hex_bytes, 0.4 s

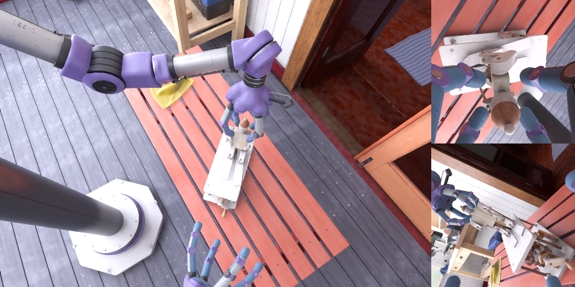R 37 790 12, 50 5 86, -31 94 13, 195, tips 0 -110 179, 109 0 179, 0 110 179, -110 0 179. L 88 732 370, -8 94 -32, 42 -26 -87, 63, tips 0 43 178, 40 -3 178, 2 -40 178, -40 1 178. Camera 1054, 0 92 40, 100 0 0

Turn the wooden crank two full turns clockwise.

8018007FE80080180000080080080080080080080080080080080080079688D4F67C388C7F37148008608098538068047FB7988047C780A811
